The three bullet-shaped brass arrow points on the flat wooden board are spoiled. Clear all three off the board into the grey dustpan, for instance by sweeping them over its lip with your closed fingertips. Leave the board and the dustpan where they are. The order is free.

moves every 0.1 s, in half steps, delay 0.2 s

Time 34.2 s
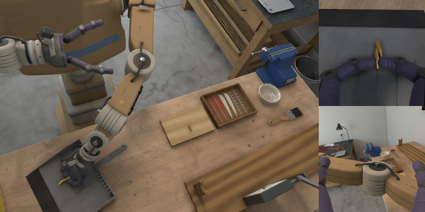C563 R472620351596507528526520406126t500426646i500574647e372646304 L440712278448573455434500575003t500517631i500498630e497650360

hold
hold
hold
L502498506
L505498508
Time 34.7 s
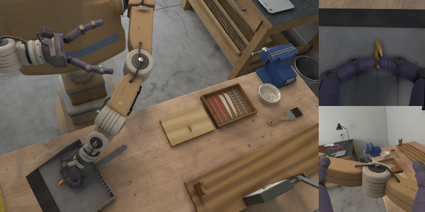C563 R472620351596507528526520406126t500426646i500574647e372646304 L440713277448572454434500575003t500517631i500498630e496650360

L507498508
L505498508
hold
hold
hold
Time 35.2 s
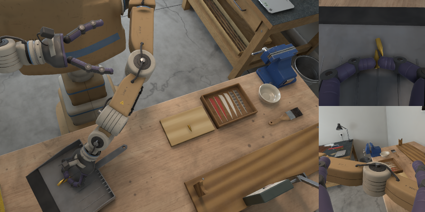C563 R472620351596507528526520406126t500426646i500574647e372646304 L441713278448572454434500575003t500517631i500498630e497651361

L502494506t500498499i500503498
Lt500499500i500501500
L502490506t500502500i500498500
L502488506t500504500i500496500
L507480508t500508500i500488500
L511472511t500516500i500475500
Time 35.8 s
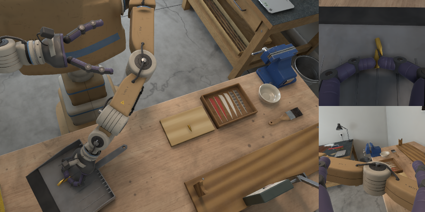C563 R472620351596507528526520406126t500426646i500574647e372646304 L441713278448572454434500575003t500517631i500498631e498651361

L517456519t500515501i500475500e534494504
L526442524502502500500t500507499e536494506
L540428533504504498500e543490507
L555422540506506496500e547478507
L571430547506508494500
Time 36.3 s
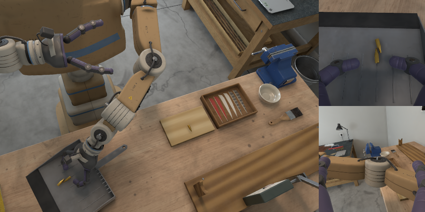C563 R472620351596507528526520406126t500426646i500574647e372646304 L444705280449572454434500575042t500533632i500475631e506649361

L584448550505508492500
L594470554507508491500e568474523
L596490554510508493500e566480530
L598500553508502493500
L600504553506496494500e571498545
